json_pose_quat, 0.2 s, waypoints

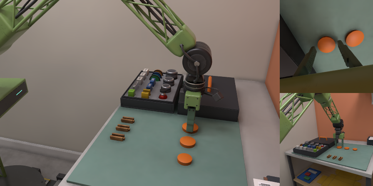R 963 -146 851, 0 1 -100, -21 -98 0, 67. Base. Camera 834 -883 1332, -6 90 -44, 100 6 -1
{"arm": {"position": [0.963, -0.146, 0.851], "rotation": [0.002, -0.994, 0.105, 0.002], "gripper": 0.067}, "base": [0.000, 0.000, 0.000]}

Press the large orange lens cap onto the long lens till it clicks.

{"arm": {"position": [0.963, -0.146, 0.840], "rotation": [0.001, -0.994, 0.110, 0.000]}}
